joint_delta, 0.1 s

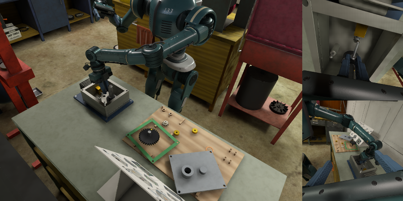R joints -1 43 34 135 -59 82 -57, 307 -213 347, 26 93 -26, 90 -14 41, 110. L joints 82 2 -98 65 -98 93 -16, 496 13 86, -4 24 -97, -99 -17 0, 15. Torso joints 475. Base. Camera 869 782 800, -49 -54 -69, -76 65 3

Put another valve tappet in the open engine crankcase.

L495499497496496494500498
